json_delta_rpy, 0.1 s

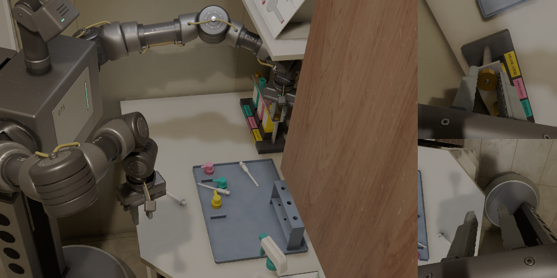R 400 -205 276, 0 0 -100, -68 -73 0, 28. L 656 443 161, 0 0 -100, -99 14 0, 25. Base. Camera 718 -1014 1327, -15 73 -67, 97 25 6

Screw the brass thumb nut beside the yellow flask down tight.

{"left": {"rotation": {"roll": -0.1, "pitch": 0.0, "yaw": -2.4}, "grip": 0.36}}
